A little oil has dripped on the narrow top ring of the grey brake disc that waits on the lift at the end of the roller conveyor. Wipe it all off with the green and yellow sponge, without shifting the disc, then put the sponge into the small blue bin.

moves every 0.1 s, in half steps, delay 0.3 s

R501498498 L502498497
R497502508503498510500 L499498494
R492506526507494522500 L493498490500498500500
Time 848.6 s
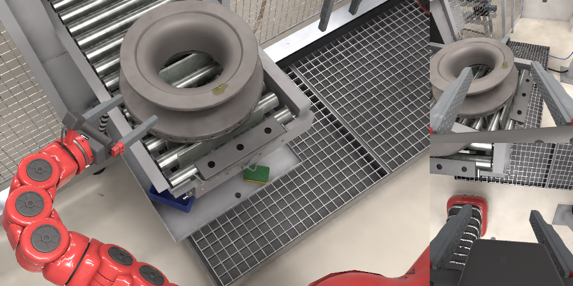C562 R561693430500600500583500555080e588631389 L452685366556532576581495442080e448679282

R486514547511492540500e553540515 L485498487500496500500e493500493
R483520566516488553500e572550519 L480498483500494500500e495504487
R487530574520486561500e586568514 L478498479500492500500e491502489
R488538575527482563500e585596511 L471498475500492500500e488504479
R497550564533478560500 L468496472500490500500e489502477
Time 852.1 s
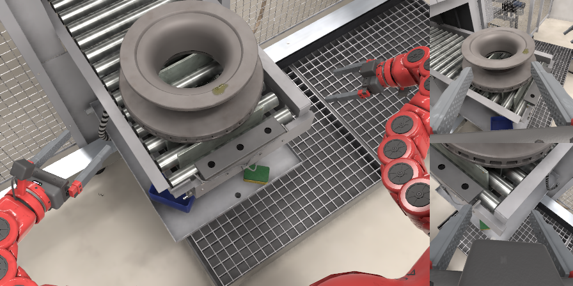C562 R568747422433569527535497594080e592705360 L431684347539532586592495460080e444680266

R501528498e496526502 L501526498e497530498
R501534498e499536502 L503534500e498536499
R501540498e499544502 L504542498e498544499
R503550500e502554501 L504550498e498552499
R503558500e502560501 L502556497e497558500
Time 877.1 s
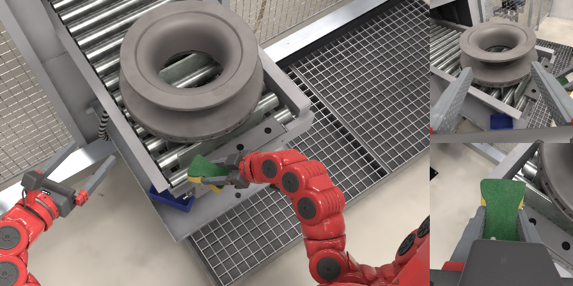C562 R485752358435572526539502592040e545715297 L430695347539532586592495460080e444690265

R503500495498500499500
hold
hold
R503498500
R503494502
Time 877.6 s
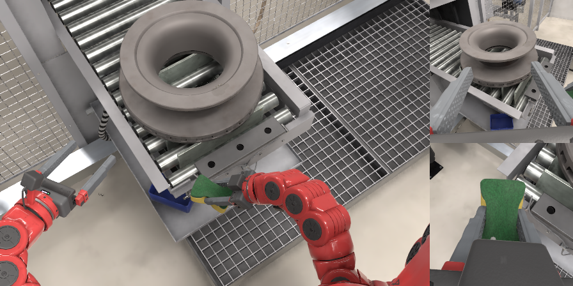C562 R487756349436573524539504592040e550717288 L430695347539532586592495460080e444690265

R502480521500504500500
R500458544500510500500
R499438570501516498500
R499424588500520497500
R498416599501522498500
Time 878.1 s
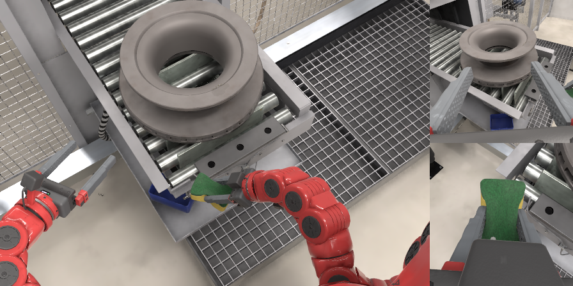C562 R487754352437573525541504591040e548716291 L430695347539532586592495460080e444690265

R500416608501524498500
R501424613501524498500
R502438622500526497500
R500456628500526497500
R502472632500526500500
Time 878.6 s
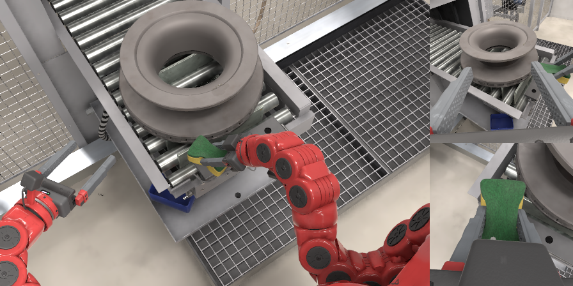C562 R486739370443574534553503585040e539709302 L430695347539532586592495460080e444690265

R501484630500524500500
R501492630500524500500
R498496628503522500500
R497504623503520500500
R492508615502516501500
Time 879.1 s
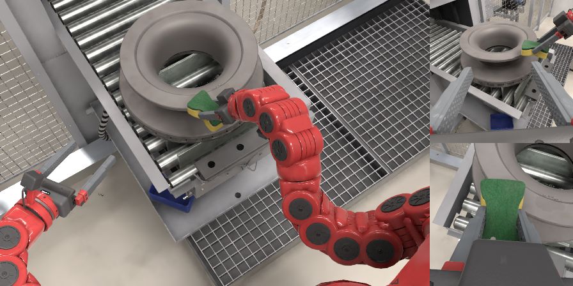C562 R485732401452576545570502572040e533702329 L430695347539532586592495460080e444690265

R490510608502514501500
R492514595500512503500
R493512579500510503500
R497508549
hold
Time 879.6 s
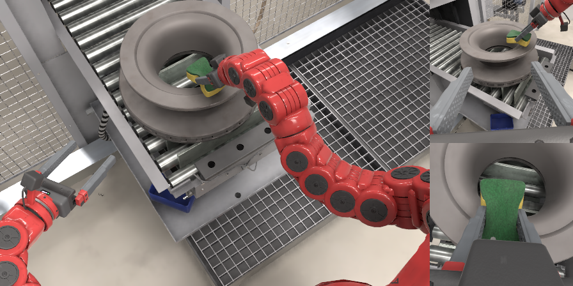C562 R483734426461576551579499562040e536699352 L430695347539532586592495460080e444690265

R500498503500500503500
hold
hold
hold
R504508498 L504498501
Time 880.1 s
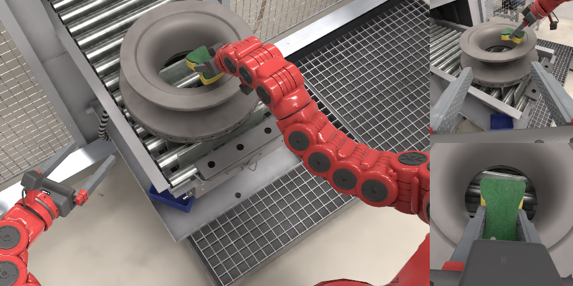C562 R483735432461576552580500560040e538697358 L430695347539532586592495460080e444690265

R507516497
R507524493
R505524489500502500500
R503520482500504500500
R498514479500508500500
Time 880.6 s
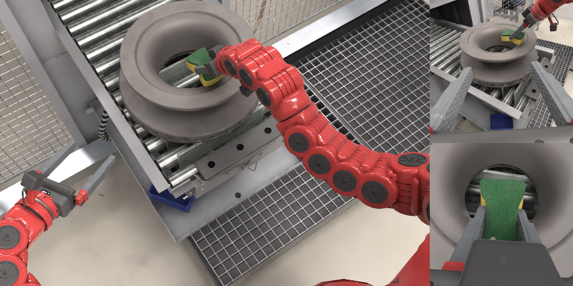C562 R483738432461576552580500560040e538699357 L430695347539532586592495460080e444690265

R496506478500508500500
R494500481500508500500
R503498490500502500500
R513498499500496500500
R524498507500488500500
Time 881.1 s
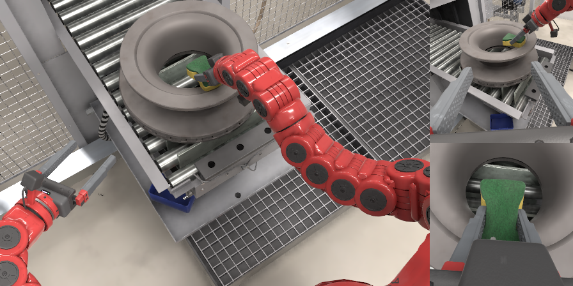C562 R482741428464576554583500556040e536702353 L430695347539532586592495460080e444690265

R531496515500484500500
R533496516500484500500
R530496514500486500500
R518496503500494500500
R503494492500502500500
